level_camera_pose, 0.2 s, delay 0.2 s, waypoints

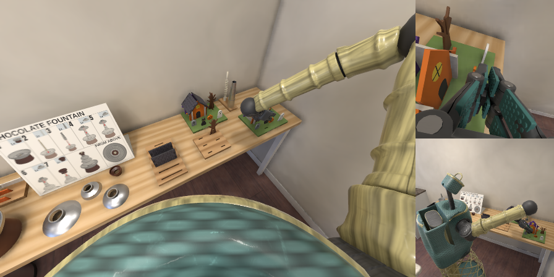R 355 581 631, 70 59 40, 49 1 -87, 5. Base. Head -1 51. Camera 695, 0 78 63, 100 0 0
R589645408570559540549501413005 B500500500 E500500

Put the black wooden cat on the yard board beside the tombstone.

R593653409570559539549500413000 B500500499 E502500
